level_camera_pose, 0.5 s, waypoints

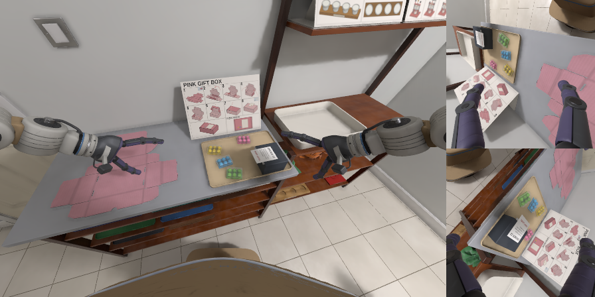R 249 400 309, -58 74 33, -64 -67 37, 126, tips 0 -101 126, 0 102 129. L -257 401 311, 58 74 33, -64 67 -37, 126, tips 0 75 146, 0 -74 147. Base. Head 0 49. Camera 605, 0 75 66, 100 0 0
R562600327442574533436433537126t500500500i500500500 L436600328558574533436567463126t500500500i500500500 B500500500 E500500

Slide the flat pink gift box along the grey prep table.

Rt500499499i500499500 L436600328558575533435567463126 B489641542
